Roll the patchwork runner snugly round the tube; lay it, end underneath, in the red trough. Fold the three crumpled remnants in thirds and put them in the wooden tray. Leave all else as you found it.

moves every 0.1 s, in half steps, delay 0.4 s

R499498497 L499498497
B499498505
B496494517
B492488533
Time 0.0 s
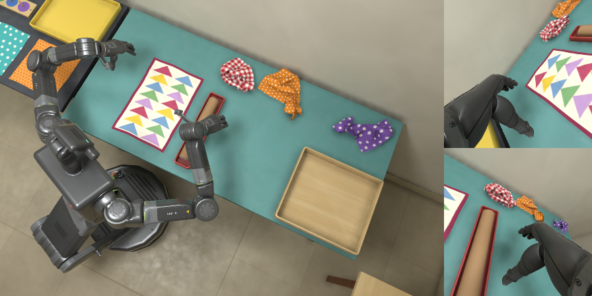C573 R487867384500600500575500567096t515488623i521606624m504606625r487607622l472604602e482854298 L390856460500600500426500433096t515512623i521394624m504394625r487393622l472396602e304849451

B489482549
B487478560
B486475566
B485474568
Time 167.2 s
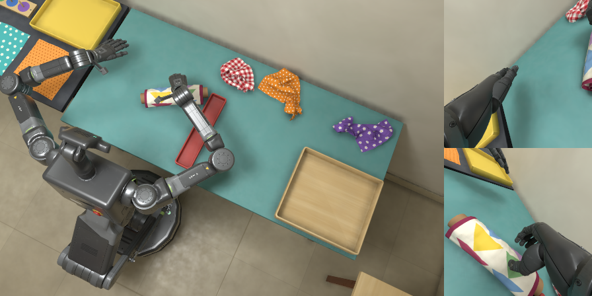C573 R446879436494599512474487596047t515516625i521578626m504578626r487578622l472581610e498850343 L375872466504600507443508418029t556396574i527357597m504347602r482355598l460378585e284843421

hold
Rm500504500l499506497
Rl499506497
Rl499506497
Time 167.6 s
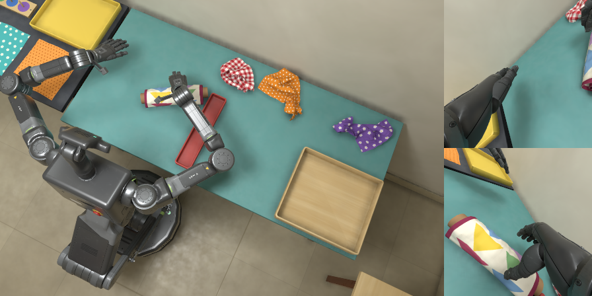C573 R446879436494599512474487596091t515494624i521599626m504600625r487600622l473595607e498850343 L375872466504600507443508418029t556396574i527357597m504347602r482355598l460378585e284843421

hold
hold
hold
hold
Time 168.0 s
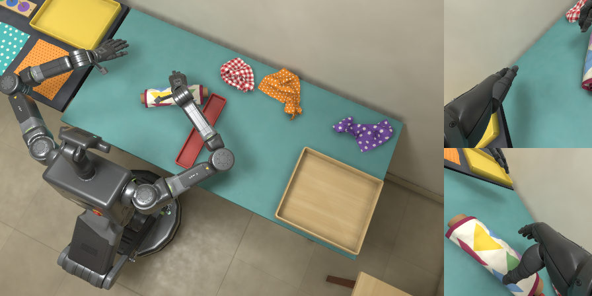C573 R446879436494599512474487596096t515488623i521606624m504607625r487607622l472602604e498850343 L375872466504600507443508418029t556396574i527357597m504347602r482355598l460378585e284843421

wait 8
R499500497
R499500497498504499500
R496502498496506498500
R495502497495508497500
R495504497495508497500
R494502499495508497500
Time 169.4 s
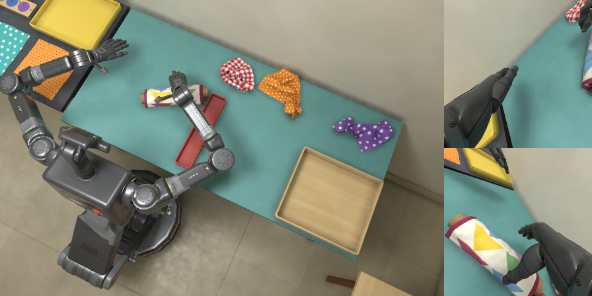C573 R446880436494599512474487596096t515488623i521606624m504607625r487607622l472604602e498850343 L375872466504600507443508418029t556396574i527357597m504347602r482355598l460378585e284843421

R494502499495508497500
R496502498494508499500
R496504498494508499500
R495504497494508499500
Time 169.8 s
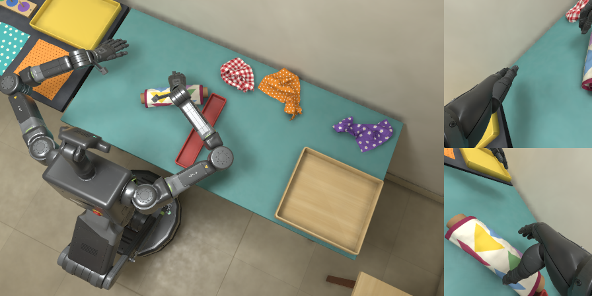C573 R445881436496600509479491597096t515488623i521606624m504606625r487607622l472604602e497849344 L375872466504600507443508418029t556396574i527357597m504347602r482355598l460378585e284843421

R495504497495508497500
R496504498495508497500
R496506498495508497500
R496508498495506497500
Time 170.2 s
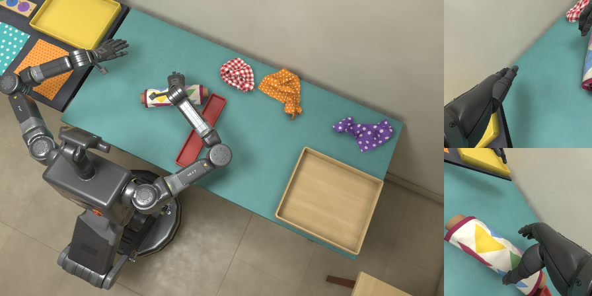C573 R444882436498600505484495599096t515488623i521606624m504606625r487607622l472604602e496848347 L375872466504600507443508418029t556396574i527357597m504347602r482355598l460378585e284843421

R498514499
R499518497
R499520497
R501520498
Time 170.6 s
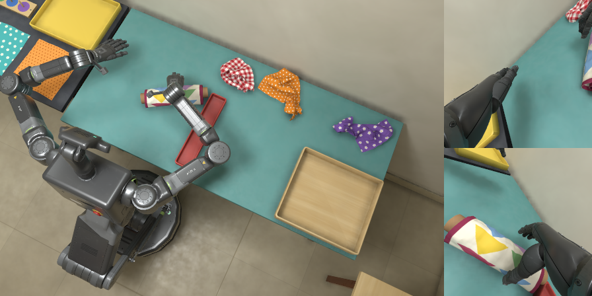C573 R443883436500600501490499599096t515488623i521606624m504606625r487607622l472604602e494848349 L375872466504600507443508418029t556396574i527357597m504347602r482355598l460378585e284843421

R501520498
R501522498
R500522496
R500522496
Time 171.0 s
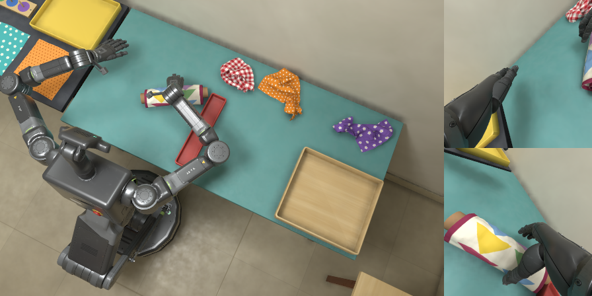C573 R443887436500600500490500600096t515488623i521606624m504606625r487607622l472604602e494849350 L375872466504600507443508418029t556396574i527357597m504347602r482355598l460378585e284843421

R501520498
R501520498
R501520498
R499516497
